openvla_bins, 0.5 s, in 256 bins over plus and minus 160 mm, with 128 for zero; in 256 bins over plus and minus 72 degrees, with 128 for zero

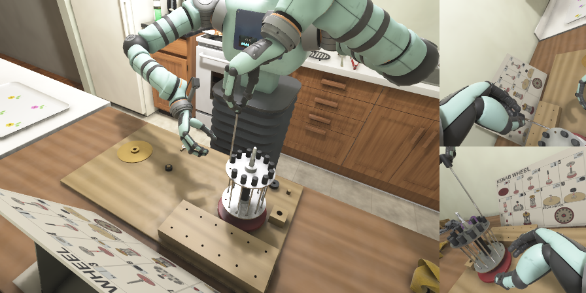R -31 -6 641, 81 58 9, -42 68 -60, 40, tips 13 13 105, 18 66 105, 3 66 105. L 35 -79 432, -8 78 62, 85 -28 45, 7, tips 13 -29 104, 18 -50 105, 3 -48 105. Base. Camera 541, 7 -78 -62

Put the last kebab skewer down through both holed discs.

128 128 128 128 128 128 128 128 128 128 128 128 128 128 128 128 128 136 135 129 129 128 11 128 128 128 128 128 128 128 128 128 128 128 128
